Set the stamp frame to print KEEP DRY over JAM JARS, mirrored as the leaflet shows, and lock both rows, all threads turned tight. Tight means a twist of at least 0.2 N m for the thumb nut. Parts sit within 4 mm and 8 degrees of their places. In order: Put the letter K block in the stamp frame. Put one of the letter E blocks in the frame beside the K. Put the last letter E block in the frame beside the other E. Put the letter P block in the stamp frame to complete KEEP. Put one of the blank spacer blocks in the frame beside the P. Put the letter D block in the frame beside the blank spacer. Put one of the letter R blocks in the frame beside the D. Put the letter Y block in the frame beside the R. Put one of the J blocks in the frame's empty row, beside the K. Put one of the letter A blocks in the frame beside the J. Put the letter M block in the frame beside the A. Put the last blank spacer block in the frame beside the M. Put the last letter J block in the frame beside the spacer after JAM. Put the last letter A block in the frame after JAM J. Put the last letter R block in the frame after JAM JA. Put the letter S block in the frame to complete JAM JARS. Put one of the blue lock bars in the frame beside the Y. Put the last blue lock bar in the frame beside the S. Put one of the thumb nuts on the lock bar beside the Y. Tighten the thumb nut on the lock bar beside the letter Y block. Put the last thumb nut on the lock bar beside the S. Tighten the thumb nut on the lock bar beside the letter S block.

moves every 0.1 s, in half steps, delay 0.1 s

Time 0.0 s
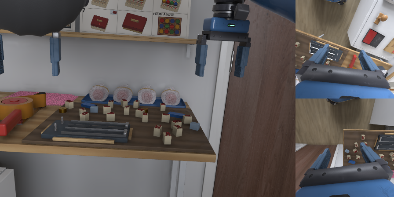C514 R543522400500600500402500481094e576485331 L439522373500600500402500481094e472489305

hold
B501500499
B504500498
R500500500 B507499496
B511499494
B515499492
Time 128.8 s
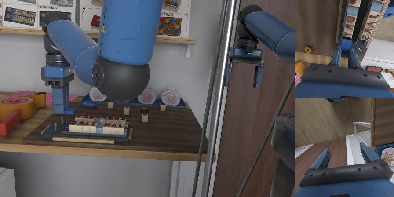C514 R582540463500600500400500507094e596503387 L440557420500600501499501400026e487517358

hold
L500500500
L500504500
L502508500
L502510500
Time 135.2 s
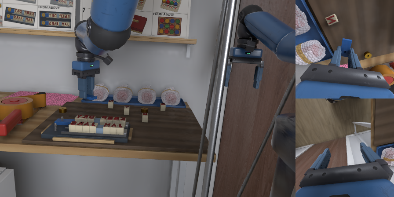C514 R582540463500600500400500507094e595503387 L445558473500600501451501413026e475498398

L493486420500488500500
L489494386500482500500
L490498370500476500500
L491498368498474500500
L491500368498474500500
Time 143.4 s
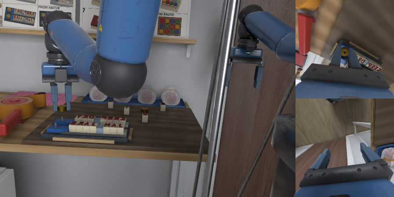C514 R582540462500600500400500507094e595503387 L439556422500600501593500536025e486516360

L501512494
hold
hold
hold
hold
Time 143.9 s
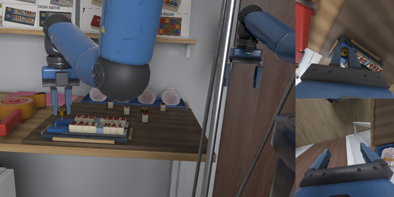C514 R582540463500600500400500507094e595503387 L440558420500600500592500539025e487517358

hold
L500502500
L500506500
L500510500
L500510500
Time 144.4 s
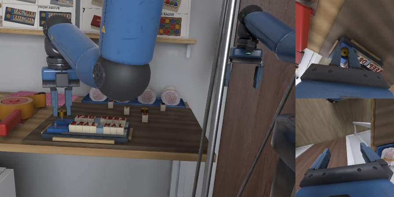C514 R582540463500600500400500507094e596503387 L440559420500600500592500539025e487517358

L500510500
L500510498
L500508500
hold
hold
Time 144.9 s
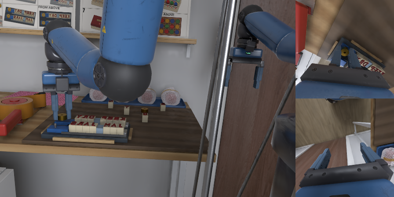C514 R582540463500600500400500507094e596503387 L440562420500600500592500539025e488517357

L498500500502548500500
L498500500502596500500
L498500500500612500500
L500498500500614502500
L500498500500614502500
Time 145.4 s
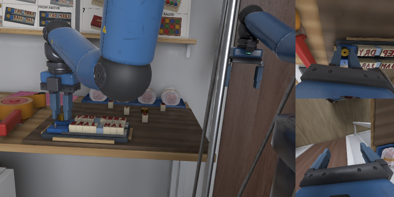C514 R582540463500600500400500507094e596503387 L440562420500600501596500472025e488517357

L500500500500614500500
L500500500500614500500
L500500500500614502500
L500498500500614500500
L500498500500614500500
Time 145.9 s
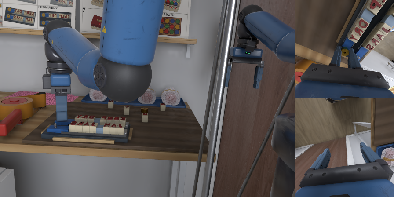C514 R582540463500600500400500507094e595503387 L440562420500600501520501402025e488517357

L500498500500614500500
L500500500500614502500
L500500500500614502500
L500498500500614500500
L500500500500614500500
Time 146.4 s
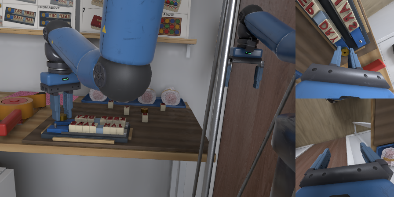C514 R582540463500600500400500507094e595503387 L440562420500600501422500437025e488517357

L498500500500614502500
L499498498500614502500
L498498500500614502500
L498500500500614502500
L498498500500616502500
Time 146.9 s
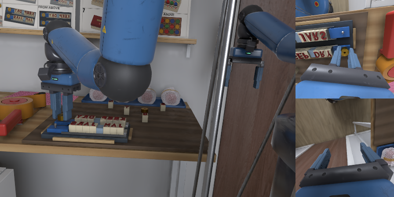C514 R582540463500600500400500507094e596503387 L440562420500600500408500540025e488517357

L498498500500614502500
L498500500500614500500
L498500500500614500500
L498500500501606502510
L498500500501566502500
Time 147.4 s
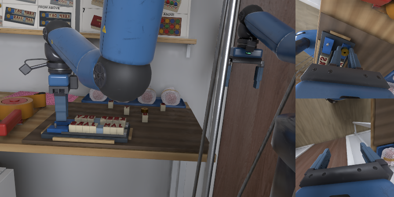C514 R582540463500600500400500507094e596503387 L440562420500600500492500600025e488517357

L498500500500522500500
L498500500500504500500
hold
hold
L502498500500492500500
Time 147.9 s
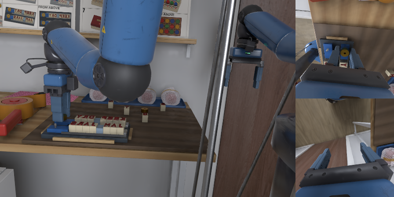C514 R582540463500600500400500507094e595503387 L439562420500600501512499599035e488517357

L502498500500452500500
L500498500500408500500
L500500498500388498500
L500500498500386498500
L500500500500386500500
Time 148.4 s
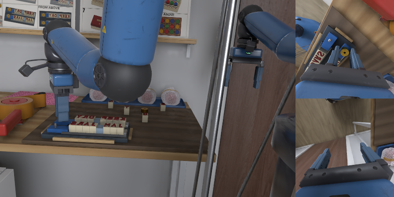C514 R582540463500600500400500507094e595503387 L440562420500600501446499584035e488517357

L500500500500386500500
L500500500500386498500
L500498500500386498500
L500498500500386500500
L500500500500386500500
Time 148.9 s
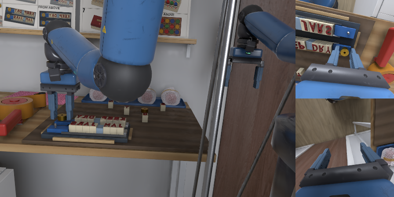C514 R582540463500600500400500507094e596503387 L440562420500600501400500491035e488517357

L500500500500386498500
L500500500500386498500
L500500500500386498500
L500498500500386498500
L500498498500388500500
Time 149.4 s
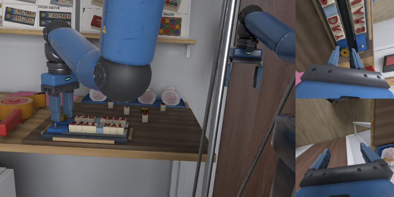C514 R582540463500600500400500507094e596503387 L440562420500600501462501407035e488517357

L500500498500386500500
L500500500500386498500
L500500500500386498500
L500500500500386500500
L500500500500386500500
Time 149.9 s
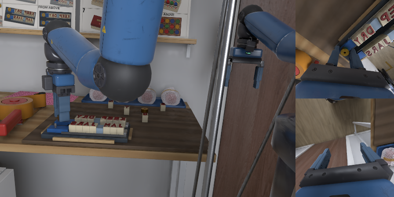C514 R582540463500600500400500507094e596503387 L440562420500600501565500424035e488517357

L500498500500386500500
L500498500500386498500
L500500500500386498500
L500500498500394500478
L500498500500434500500
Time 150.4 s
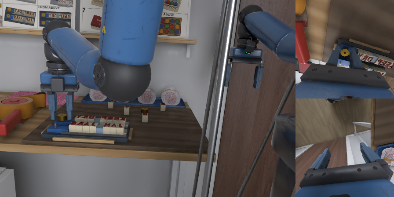C514 R582540463500600500400500507094e596503387 L440562420500600501598500521035e488517357

hold
L500500500
L498500500500508500500
L498500500500548500500
L498500500500592502500
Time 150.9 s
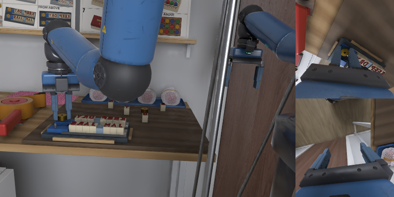C514 R582540463500600500400500507094e596503387 L440562420500600501594499533025e488517357

L500500500500612502500
L500500500500616500500
L498500500500614500500
L498500500501614502500
L498500500501614502500
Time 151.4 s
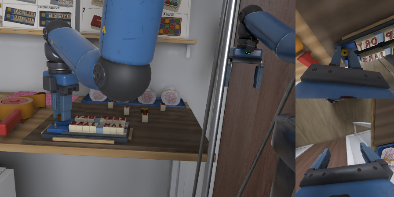C514 R582540463500600500400500507094e596503387 L440562420500600500575500434025e488517357

L498500500500614500500
L498500500500614500500
L498500500500614502500
L498500500500614502500
L498500500500614500500
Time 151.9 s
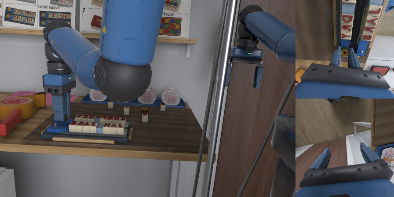C514 R582540463500600500400500507094e596503387 L440562420500600500476500403025e488517357

L498500500500614500500
L498500500501614502500
L498500500501614502500
L498500500500614500500
L498500500500614500500
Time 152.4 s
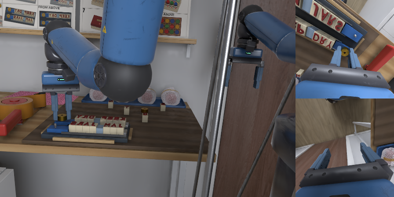C514 R582540463500600500400500507094e596503387 L440562420500600501403500476025e488517357

L498500500500614502500
L500500500500614502500
L500500500500616500500
L498500500500616500500
L498500500501614502500
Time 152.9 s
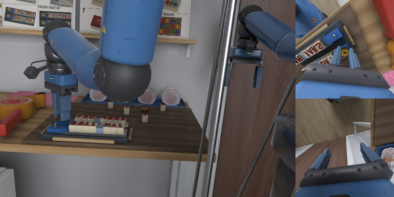C514 R582540463500600500400500507094e595503387 L440562420500600500434500575025e488517357

L498500500501614502500
L500500500500606500510
L500500500500566500500
hold
hold
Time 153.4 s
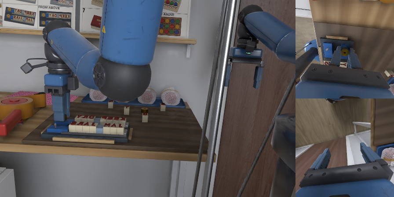C514 R582540463500600500400500507094e595503387 L440562420500600500511500599033e488517357

L500500500500500500500
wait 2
L500500498500452500500
L500500498500404500500
L500498500500388500500
L500498500500386500500
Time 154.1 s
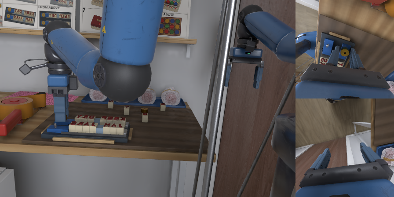C514 R582540463500600500400500507094e595503387 L440562420500600500476500597035e488517357

L500500500500384500500
L500500500500386498500
L500500500500386498500
L500500500500386500500
L500498500500386500500
